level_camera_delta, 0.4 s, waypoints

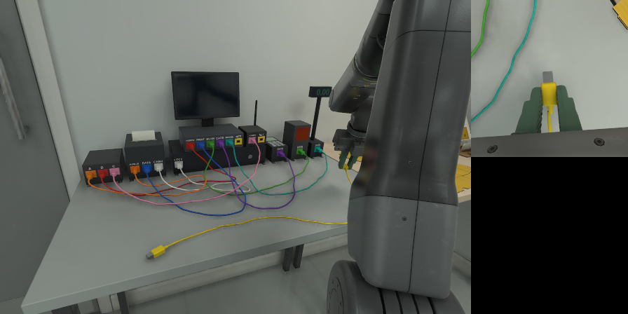R 357 302 686, 5 93 35, 99 0 -14, 15. Base. Camera 1195, 1 39 92, 100 -3 0

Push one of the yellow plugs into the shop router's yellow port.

R372470568501471500485 B500500500
